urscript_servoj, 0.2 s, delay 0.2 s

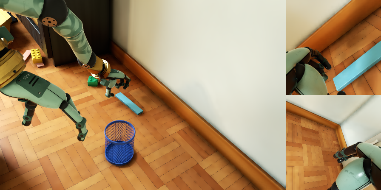R joints 121 -3 62 109 71 65 -60, 380 68 272, -1 1 -100, 100 1 -1, 81, tips 13 -10 103, 18 89 104, 3 90 105. L joints 76 24 -23 61 -6 22 54, 397 479 20, 11 -3 -99, -57 -82 -4, 30, tips 13 -10 91, 13 -69 91, 5 -37 63. Torso joints 20. Camera 554 -207 606, -8 76 -64, 98 17 8
servoj([2.1059, -0.0592, 1.0887, 1.9041, 1.2382, 1.1277, -1.0418]) # right
rq_move(0) # right
set_thumb([0.013, -0.010, 0.103]) # right
set_index([0.018, 0.089, 0.104]) # right
set_middle([0.003, 0.090, 0.105]) # right
servoj([1.3330, 0.4239, -0.4007, 1.0706, -0.0969, 0.3812, 0.9382]) # left
rq_move(159) # left
set_thumb([0.013, -0.010, 0.091]) # left
set_index([0.013, -0.069, 0.091]) # left
set_middle([0.005, -0.037, 0.063]) # left
set_torso([0.020])

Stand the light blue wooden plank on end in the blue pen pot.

servoj([2.1062, -0.0592, 1.0889, 1.9042, 1.2369, 1.1275, -1.0410]) # right
servoj([1.2823, 0.4401, -0.3679, 0.9926, -0.1131, 0.3493, 0.9497]) # left
rq_move(158) # left
set_thumb([0.013, -0.009, 0.092]) # left
set_middle([0.005, -0.037, 0.062]) # left
